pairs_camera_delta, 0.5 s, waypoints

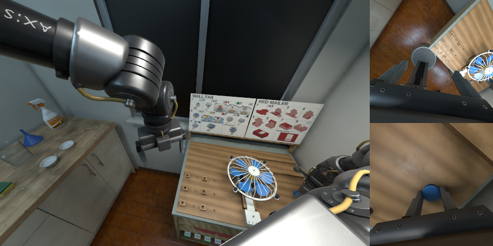R 654 408 707, 0 78 63, 82 -36 44, 40. L -67 106 400, 0 78 63, 93 -23 29, 110. Base. Head -22 39. Camera 1636, 0 -78 -63

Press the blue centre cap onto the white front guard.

R: position x=+0 y=-23 z=-19 rotation rx=+0.0 ry=+0.4 rz=+0.3 grip=-39 | L: position x=+0 y=+0 z=+1 | base forward=+0 left=+0 turn_left=+0.0
